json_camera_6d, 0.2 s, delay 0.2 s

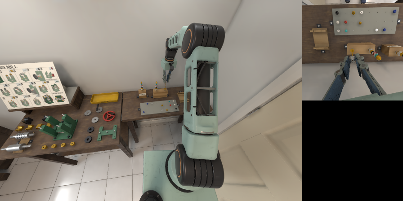R 124 -168 829, -1 61 79, -93 28 -22, 18. Base. Camera 734, 0 -62 -79
{"arm": {"position": [0.124, -0.168, 0.829], "rotation": [0.359, 0.739, -0.571, -0.933, 0.280, -0.224], "gripper": 0.018}, "base": [0.000, 0.000, 0.000]}

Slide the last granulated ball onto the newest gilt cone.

{"arm": {"position": [0.124, -0.134, 0.872], "rotation": [0.359, 0.739, -0.571, -0.933, 0.281, -0.224], "gripper": 0.015}, "base": [0.000, 0.000, 0.000]}
